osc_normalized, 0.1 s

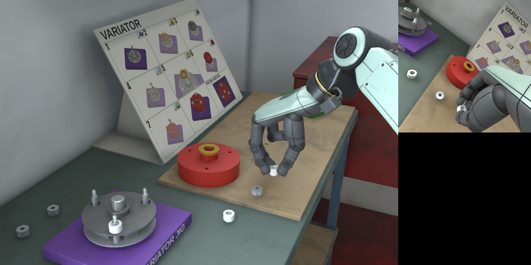R 481 -283 845, 0 0 -100, 100 -7 0, 9, tips 20 41 148, 31 69 150, 8 70 150, -13 50 70. Camera 238 451 1278, 44 -79 -43, -88 -48 0

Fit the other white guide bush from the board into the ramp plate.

[0.003, 0.008, 0.105, -0.002, -0.002, -0.056, 1.00, 0.000, 0.000, 0.000, 0.000, 0.000, 0.000, 0.000, 0.000, 0.000, 0.000, 0.000, 0.000]
